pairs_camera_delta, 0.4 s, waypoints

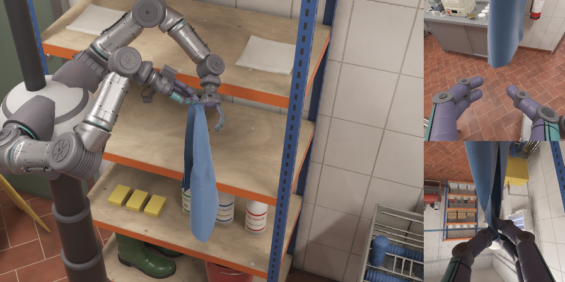R -42 -90 1244, 82 44 36, 2 -65 76, 0, tips 0 -2 97, 8 2 98, -8 -1 97. L -4 -37 1498, 0 96 -29, -99 4 14, 23, tips 0 18 96, 8 -16 96, -8 -17 96. Camera 2342, 1 -75 -66

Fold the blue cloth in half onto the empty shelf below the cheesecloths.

R: position x=+19 y=+11 z=-44 rotation rx=+0.9 ry=+11.9 rz=+6.8 grip=+1 thumb thumb_x=+0 thumb_y=+16 thumb_z=-11 index index_x=+0 index_y=-15 index_z=-8 middle middle_x=+0 middle_y=-12 middle_z=-7 | L: position x=-16 y=+18 z=-4 rotation rx=-19.9 ry=-8.1 rz=+3.3 index index_x=+0 index_y=+0 index_z=+0 middle middle_x=+0 middle_y=-1 middle_z=+0
